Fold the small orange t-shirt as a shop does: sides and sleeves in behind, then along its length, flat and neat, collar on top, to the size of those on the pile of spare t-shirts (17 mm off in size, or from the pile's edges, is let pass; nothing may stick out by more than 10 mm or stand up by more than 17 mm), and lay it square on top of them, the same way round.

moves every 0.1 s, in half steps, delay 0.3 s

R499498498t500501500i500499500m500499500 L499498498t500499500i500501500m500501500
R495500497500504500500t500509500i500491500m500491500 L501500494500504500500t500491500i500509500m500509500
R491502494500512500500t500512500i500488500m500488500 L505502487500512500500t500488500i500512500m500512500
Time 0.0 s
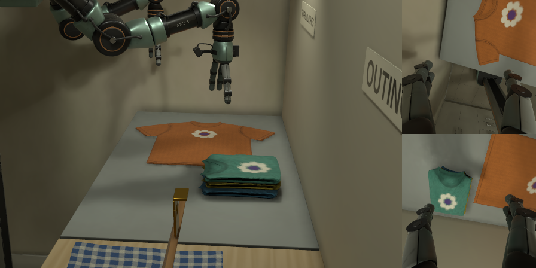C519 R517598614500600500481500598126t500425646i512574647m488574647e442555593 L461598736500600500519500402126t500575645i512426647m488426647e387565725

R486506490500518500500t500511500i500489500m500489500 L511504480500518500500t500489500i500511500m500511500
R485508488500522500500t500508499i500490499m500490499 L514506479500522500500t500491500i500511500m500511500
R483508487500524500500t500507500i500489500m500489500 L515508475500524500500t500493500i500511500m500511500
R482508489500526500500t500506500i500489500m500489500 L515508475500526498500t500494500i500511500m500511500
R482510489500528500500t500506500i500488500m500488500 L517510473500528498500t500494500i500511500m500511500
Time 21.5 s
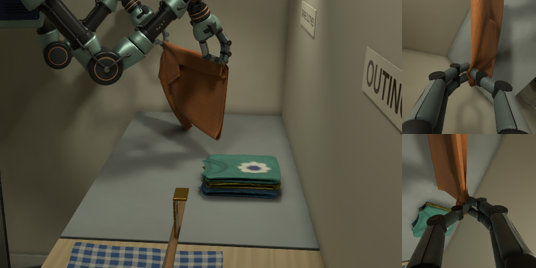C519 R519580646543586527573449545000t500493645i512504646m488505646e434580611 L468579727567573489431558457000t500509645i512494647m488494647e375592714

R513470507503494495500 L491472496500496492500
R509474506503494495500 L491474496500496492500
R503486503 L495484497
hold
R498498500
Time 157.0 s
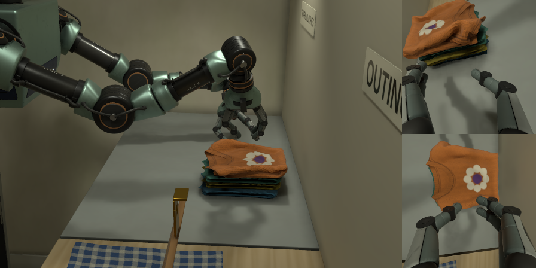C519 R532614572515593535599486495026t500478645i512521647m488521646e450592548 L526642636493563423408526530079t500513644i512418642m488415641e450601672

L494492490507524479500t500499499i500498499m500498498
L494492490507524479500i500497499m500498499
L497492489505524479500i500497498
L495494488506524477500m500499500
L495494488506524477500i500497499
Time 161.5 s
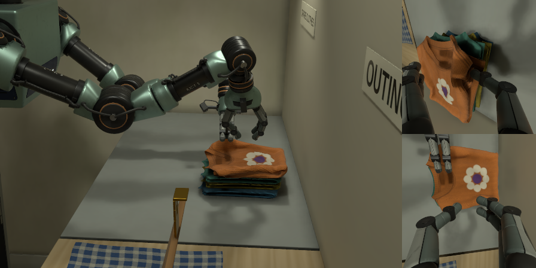C519 R532614572515593535599486495026t500478645i512521647m488521646e450592548 L522639613497585447505553585083t500510642i512410638m488410639e446608651

hold
L496498499
L497498495
L496498493
L496498491
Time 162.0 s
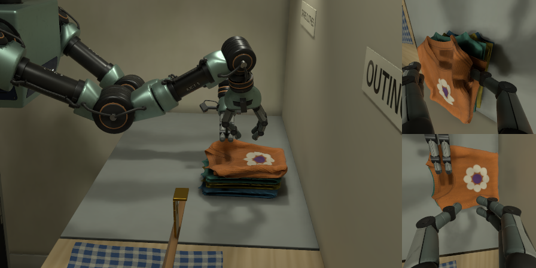C519 R532614572515593535599486495026t500478645i512521647m488521646e450592548 L522639613497585447505553585083t500511642i512410638m488410639e446608650

L496498491
L494498490
L494498490
L495498488
L497498489
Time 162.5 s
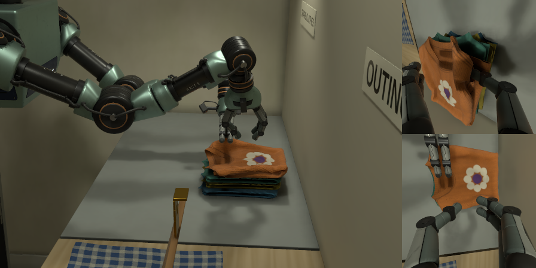C519 R532614572515593535599486495026t500478645i512521647m488521646e450592548 L522639611497585447505553585083t500511642i512410638m488410639e446608649

L497498489
L496498491
L494496490
L494498490
L496498491
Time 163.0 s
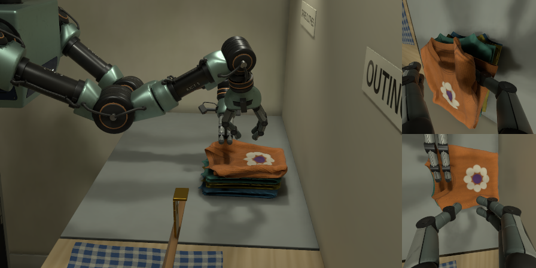C519 R532614572515593535599486495026t500478645i512521647m488521646e450592548 L521639608497585447505553585083t500511642i512410638m488410639e445608647

L496498493
L498496493
hold
hold
hold
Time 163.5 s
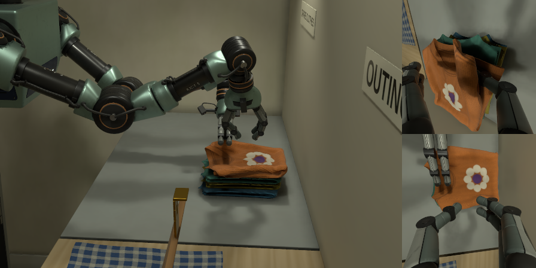C519 R532614572515593535599486495026t500478645i512521647m488521646e450592548 L521639606497585447505553585083t500511642i512410638m488410639e445608646

hold
hold
L495498503
hold
L495500505
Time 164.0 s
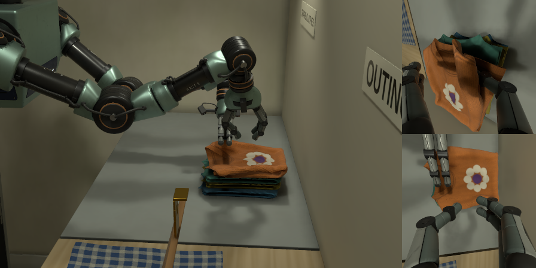C519 R532614572515593535599486495026t500478645i512521647m488521646e450592548 L521639605497585447505553585083t500511642i512410638m488410639e445608645

L495500505500498498500
L494498507
L492498506
L490500506500500498500
L490500506
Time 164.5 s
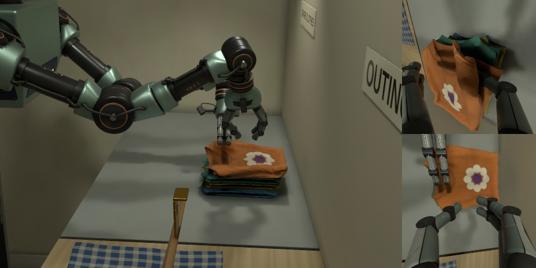C519 R532614572515593535599486495026t500478645i512521647m488521646e450592548 L520639606498585447505553585083t500511642i512410638m488410639e444609646

L488498505499498496500
L486498507
L482500506
L482498506500498498500
L480500505
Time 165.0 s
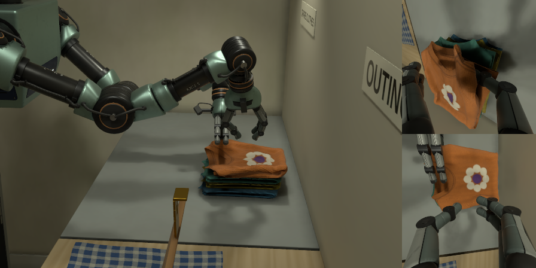C519 R532614572515593535599486495026t500478645i512521647m488521646e450592548 L518639608501585447505553585083t500510642i512410638m488410639e442612646

L480498507500498498500
L480498507499498498500
L480498507
L480500507500500498500
L481498510501500496500
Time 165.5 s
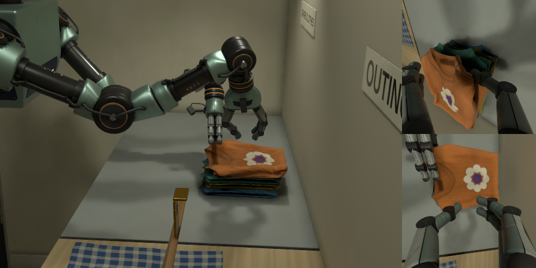C519 R532614572515593535599486495026t500478645i512521647m488521646e450592548 L514639610503585447505552585083t500510642i512410638m488410639e437616647

L483498510
L485498511499498498500
L486498513
L490496516500498498500
L492496516
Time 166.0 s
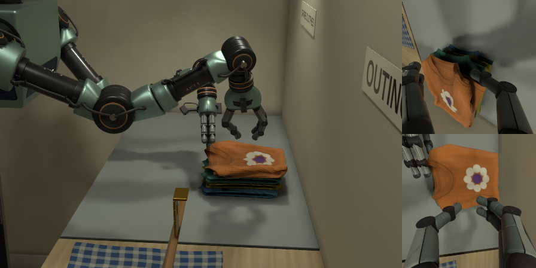C519 R532614572515593535599486495026t500478645i512521647m488521646e450592548 L509639612505585447505553585083t500510642i512410638m488410639e433620648

L492496515500500498500
L492494516
L494494517499498498500
L496494515
L497496514500500498500
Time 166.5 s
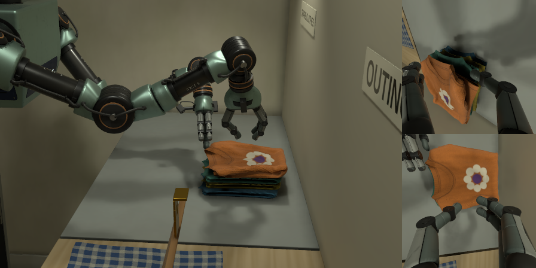C519 R532614572515593535599486495026t500478645i512521647m488521646e450592548 L507639616507585447505553585083t500510642i512410638m488410639e431623650

L498496510
hold
hold
hold
R493500486504500499500
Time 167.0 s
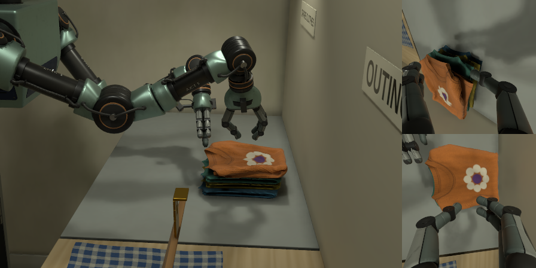C519 R532614572515593535599486495026t500478645i512521647m488521646e450592548 L507638619509584447505553585083t500510642i512410638m488410639e430623654

R490502473508500500500
R487504462512500501500
R488506460514498502500
R486508457516498502500
R486512457516498500500
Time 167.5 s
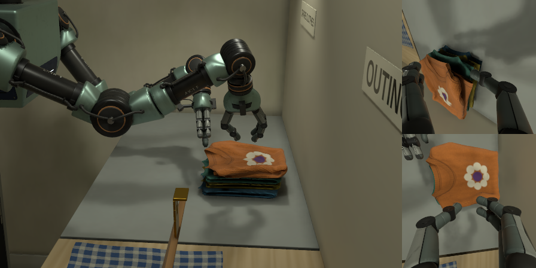C519 R532615569515592537599486494026t500478645i512521647m488521646e450594546 L507638619509584447505553585083t500510642i512410638m488410639e430623654

R484518457518498501500
R486520459518498501500
R485524461520498501500
R485528463520498501500
R486532467520498501500
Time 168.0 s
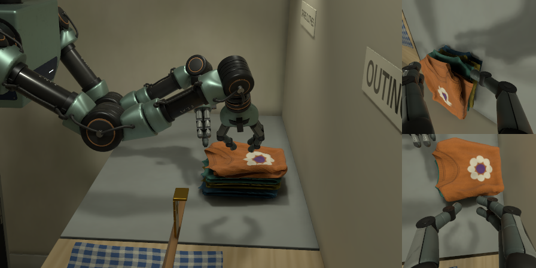C519 R528618558513585552599488494026t500478645i512521647m488521646e447599534 L507638619509584447505553585083t500510642i512410638m488410639e430623654

R487534470520498501500
R486538474520498501500
R487540478518498501500
R487542484518498501500
R489540487518498501500
